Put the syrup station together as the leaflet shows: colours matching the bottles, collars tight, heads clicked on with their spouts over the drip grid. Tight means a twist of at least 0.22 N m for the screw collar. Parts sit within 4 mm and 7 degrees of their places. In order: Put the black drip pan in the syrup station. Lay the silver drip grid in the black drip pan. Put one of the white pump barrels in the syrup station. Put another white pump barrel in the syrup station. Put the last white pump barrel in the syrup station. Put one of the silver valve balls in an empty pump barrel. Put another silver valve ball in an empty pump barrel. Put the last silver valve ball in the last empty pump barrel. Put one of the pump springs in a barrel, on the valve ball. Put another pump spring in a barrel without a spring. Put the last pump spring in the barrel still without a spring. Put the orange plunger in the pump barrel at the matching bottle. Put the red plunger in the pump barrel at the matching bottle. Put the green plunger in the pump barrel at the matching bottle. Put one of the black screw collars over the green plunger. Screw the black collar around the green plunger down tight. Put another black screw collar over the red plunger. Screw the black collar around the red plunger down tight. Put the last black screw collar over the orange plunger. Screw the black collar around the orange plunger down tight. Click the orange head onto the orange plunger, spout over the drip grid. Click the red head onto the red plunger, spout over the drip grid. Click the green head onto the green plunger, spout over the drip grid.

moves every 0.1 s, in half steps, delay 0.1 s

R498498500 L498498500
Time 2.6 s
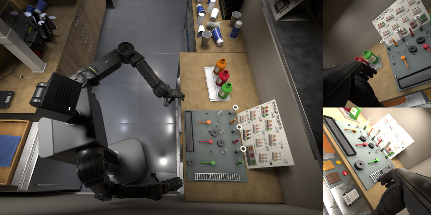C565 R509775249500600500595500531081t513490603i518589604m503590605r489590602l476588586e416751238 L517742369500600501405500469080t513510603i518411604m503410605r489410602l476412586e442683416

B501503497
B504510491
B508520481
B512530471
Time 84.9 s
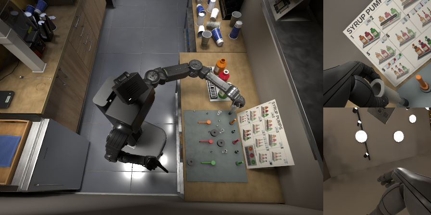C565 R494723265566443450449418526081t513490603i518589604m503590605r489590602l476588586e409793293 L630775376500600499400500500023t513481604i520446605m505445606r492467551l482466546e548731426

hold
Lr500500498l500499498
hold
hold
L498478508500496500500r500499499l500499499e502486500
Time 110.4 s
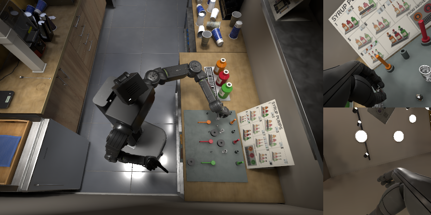C565 R494723264566443450449418526081t513490603i518589604m503590605r489590602l476588586e409793293 L607789365500600499401500490008t513473605i520453605m505450605r492466548l482466544e546731430

L514406587t501488497m500508497
L516416598t501487496i499506498r500499499l500499500
L518430608m499508497
L518442614t501488497i499505499
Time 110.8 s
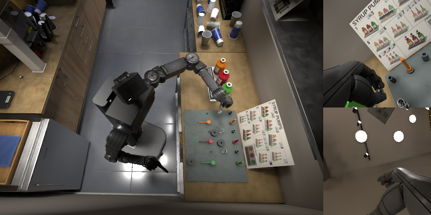C565 R494723264566443450449418526081t513490603i518589604m503590605r489590602l476588586e409794293 L609775378500600500401500489008t513473605i520454605m506450606r491465547l482465543e542726438

L519454621t501487496i498505498
L519464623
L520470625
L520472625
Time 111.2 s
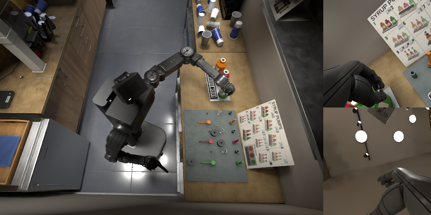C565 R494723265566443450449418526081t513490603i518589604m503590605r489590602l476588586e409794293 L613767398499600500401499489008t513473605i520454605m505450606r492464547l482465543e534723449

L520472625502500498500
L520474625
L520480625
L520488625
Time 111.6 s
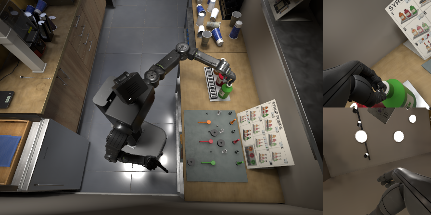C565 R494723265566443450449418526081t513490603i518589604m503590605r489590602l476588586e409794293 L616762420499600500401499489008t513472605i520454605m505450606r492464547l482465543e527722456

L519502623
L516514614
L513518593
L508518565
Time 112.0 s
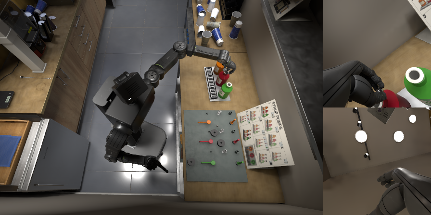C565 R494723265566443450449418526081t513490603i518589604m503590605r489590602l476588586e409794293 L620763444499600500401499489008t513472605i520454605m505450606r492464547l482465543e524722459

L505510536
hold
Lt500489497i499504499
Lt499491497i500503499m500507497
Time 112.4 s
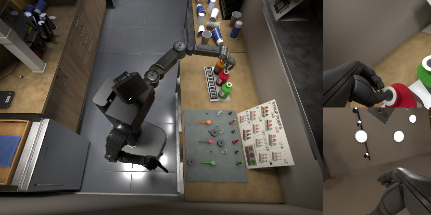C565 R494723265566443450449418526081t513490603i518589604m503590605r489590602l476588586e409794293 L622765450500600500401500489008t513472605i520454605m505450606r492464547l482465543e524722458

hold
L496498499
hold
L497500497
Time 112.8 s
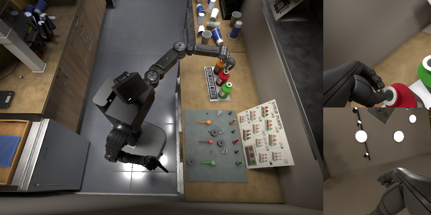C565 R494723265566443450449418526081t513490603i518589604m503590605r489590602l476588586e409794293 L622765450500600500401500489008t513473605i520454605m505450606r492464547l482465543e524722459

L495504497
L495510497
L495516497
L497520497498500500500
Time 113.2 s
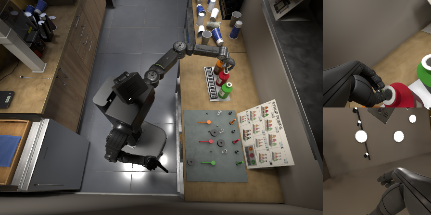C565 R494723265566443450449418526081t513490603i518589604m503590605r489590602l476588586e409794293 L621766450500600500401500489008t513473605i520454605m505450606r492464547l482465543e524722459

L497522497
L498516500
hold
hold
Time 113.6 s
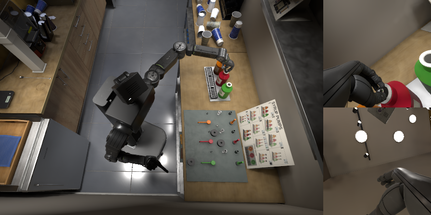C565 R494723265566443450449418526081t513490603i518589604m503590605r489590602l476588586e409794293 L621770450500600499401500489008t513473605i520454605m505450606r492464547l482465543e523723459

L497498497
hold
hold
L498496500t500495499i499501500m500504499
L498494500t501500500i500501500m500501500
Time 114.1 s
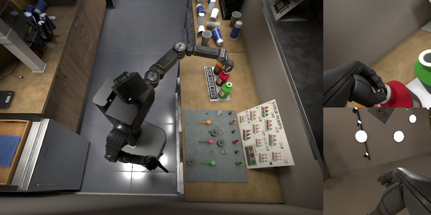C565 R494723265566443450449418526081t513490603i518589604m503590605r489590602l476588586e409794293 L621770450500600499401500489008t513473605i520454605m505450606r492464547l482465543e524723459

Lt500501500i500499500m500499500
Lt500502500i500498500m500498500
Lt500502500i500497500m500497500
Lt500502500i500497500
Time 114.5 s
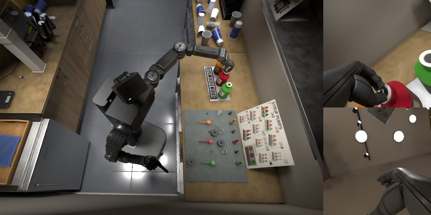C565 R494723265566443450449418526081t513490603i518589604m503590605r489590602l476588586e409794293 L621770450500600499401500489012t513475605i520453605m505449606r492464547l482465543e524723459

Lt500507500i500490500m500493500r500501503l500502502
L496494499t500512499i500485500m500488499l500501502
L495480495t500509499i500486500r500501506l500502505
L493460484r500501504l500500503
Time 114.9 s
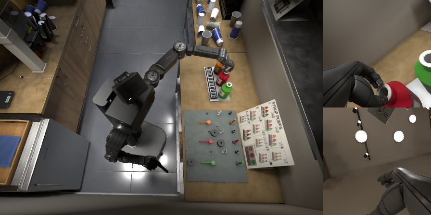C565 R494723265566443450449418526081t513490603i518589604m503590605r489590602l476588586e409794293 L621770450500600499401500489026t513481605i520443605m505441606r492465549l482466544e524723459

L487444454500502500500t500501500r500500503l500500502
L480438424500504500500r500500502l501500501
L473452396500506500500l500500501e504488499
L470474381500508500500l500500501e510490494
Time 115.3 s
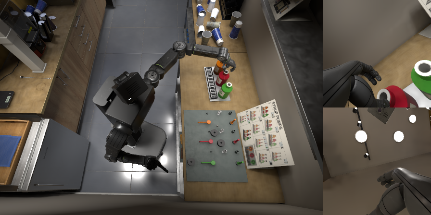C565 R494723265566443450449418526081t513490603i518589604m503590605r489590602l476588586e409794293 L620762444500600499400500490039t513486604i520435605m505435605r492466553l482466548e523722459

Re500500500 L468498372500508500500r500500501l500500501e515494489
L467516370500508502500
L467522370500506502500
L466524372500508502500r500501501l501500501
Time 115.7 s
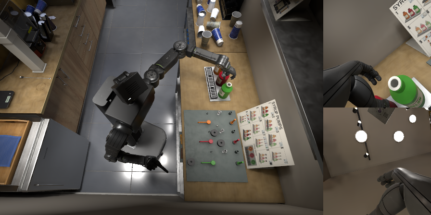C565 R494723265566443450449418526081t513490603i518589604m503590605r489590602l476588586e409793293 L615761420500600500400500495039t513486604i520435605m505435605r492466555l482467549e526721457

L466522372498508500500
L466524372498508500500
L467524370498506500500
L468528372500506502500e548506447
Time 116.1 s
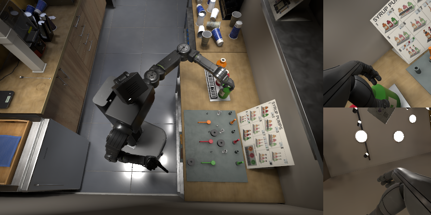C565 R494723265566443450449418526081t513490603i518589604m503590605r489590602l476588586e409793293 L610764401500600500400500498039t513486604i520435605m505435605r492466556l482467550e531722453

L468534372500508502500
L469540377500508500500
L468552383498508500500
L471564389498508500500
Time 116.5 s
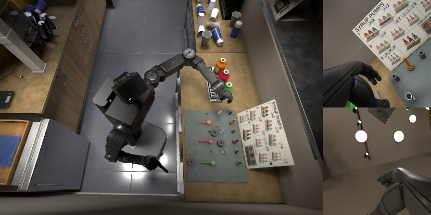C565 R494723265566443450449418526081t513490603i518589604m503590605r489590602l476588586e409793293 L605770379499600500400499502039t513486604i520435605m505435605r492467556l482467550e539724443

L471576396498508500500
L476586405500508500500e531538431
L477596415500506500500e527536432
L481598428500506500500e519540439
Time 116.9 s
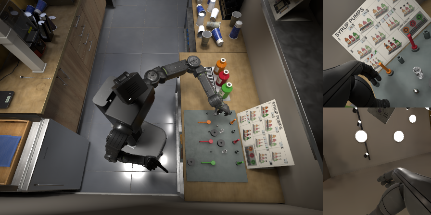C565 R494723265566443450449418526081t513490603i518589604m503590605r489590602l476588586e409793293 L601783360499600500400499507039t513486604i520435605m505435605r492467556l482467550e546730431

L485582448498506500500
L489562467
L493534484
L495514493
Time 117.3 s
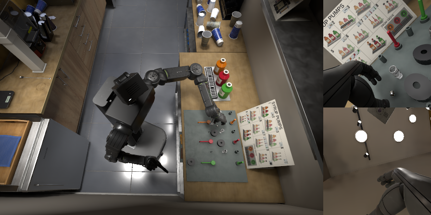C565 R494723264566443450449418526081t513490603i518589604m503590605r489590602l476588586e409794293 L599798350499600500401499510039t513486604i520435605m505435605r492467556l482467550e548736422

hold
hold
hold
L502504502
L503510503500500498500
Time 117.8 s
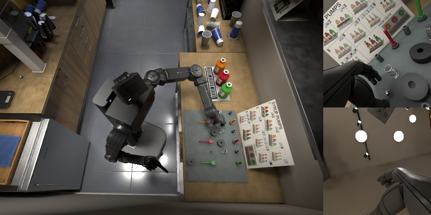C565 R494723264566443450449418526081t513490603i518589604m503590605r489590602l476588586e409794293 L599800349499600499401499510039t513486604i520435605m505435605r492467556l482467550e548737421

L505522503
L506534501
L506542501
L504544501
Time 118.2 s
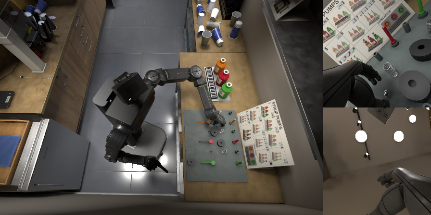C565 R494723264566443450449418526081t513490603i518589604m503590605r489590602l476588586e409794293 L600804349500600499401500510039t513486604i520435605m505435605r492467556l482467550e548739421

L502534502
L498522502
hold
L498502500
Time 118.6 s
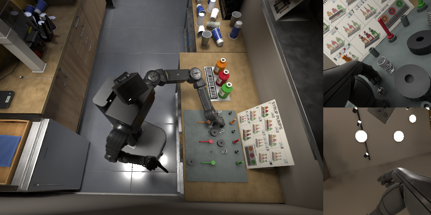C565 R494723264566443450449418526081t513490603i518589604m503590605r489590602l476588586e409794293 L600810350500600499401500510039t513486604i520435605m505435605r492467556l482467550e548742419

hold
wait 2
Lt500495500i500505500m500505500
hold
Lt500495500i500505500m500505500
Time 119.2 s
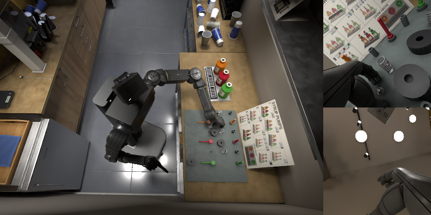C565 R494723264566443450449418526081t513490603i518589604m503590605r489590602l476588586e409794293 L600810350500600499401500510034t513484604i520437605m505437605r492467556l482467550e548742419

Lt500496500i500505500m500505500
Lt500496500i500505500m500505500
Lt500496500i500505500m500505500
Lt500496500i500506500m500505500
